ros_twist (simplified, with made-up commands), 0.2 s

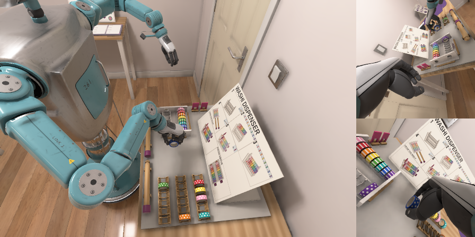R 465 -146 106, 2 -13 -99, 99 11 0, 22, tips 15 21 124, 15 71 125, 6 45 63. L 430 293 215, 17 3 -99, -66 75 -9, 16, tips 16 -31 124, 24 -62 125, 6 -62 125. Base. Camera 470 -543 760, 1 63 -78, 100 2 4

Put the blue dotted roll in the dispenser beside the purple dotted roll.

right_twist: {linear: {x: -0.064, y: 0.239, z: 0.003}, angular: {x: -0.20, y: -0.01, z: -0.01}}
right_gripper: {position: 0.007}
right_thumb: {thumb_x: 0.000, thumb_y: 0.000, thumb_z: 0.000}
right_index: {index_x: 0.000, index_y: 0.000, index_z: 0.000}
right_middle: {middle_x: 0.000, middle_y: 0.000, middle_z: 0.000}
left_twist: {linear: {x: 0.000, y: 0.000, z: 0.000}, angular: {x: 0.00, y: 0.00, z: 0.00}}
left_gripper: {position: 0.016}
left_thumb: {thumb_x: 0.000, thumb_y: 0.000, thumb_z: 0.000}
left_index: {index_x: 0.000, index_y: 0.000, index_z: 0.000}
left_middle: {middle_x: 0.000, middle_y: 0.000, middle_z: 0.000}
cmd_vel: {linear: {x: 0.000, y: 0.000}, angular: {z: 0.00}}
